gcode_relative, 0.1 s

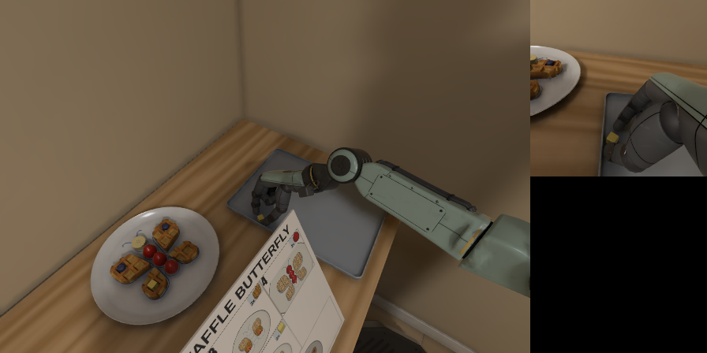R 545 187 25, -7 45 -89, 99 15 0, 10, tips 19 35 149, 21 77 150, 8 53 89, -13 48 80. Base. Camera 217 390 593, 57 -36 -74, -52 -85 2

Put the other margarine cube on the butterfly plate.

G91 G1 X0.0 Y0.0 Z0.0 A0.0 B0.0 C0.0 S3.4
M100 (thumb) 0.0 1.5 0.0
M100 (index) 0.0 -1.5 0.0
